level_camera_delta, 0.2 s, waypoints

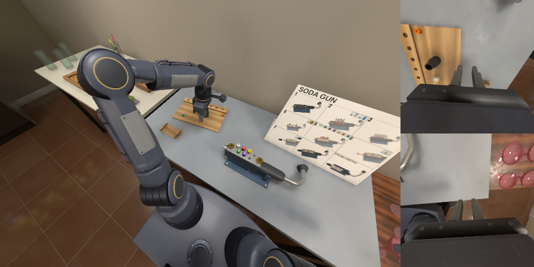R 513 438 -49, 0 100 0, 84 0 -54, 20. L 11 504 462, 0 100 -1, -40 -1 -92, 22. Base. Head 33 54. Camera 620, 0 81 58, 100 0 0

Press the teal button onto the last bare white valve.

R500500500 L462511536501505500500 B500500500
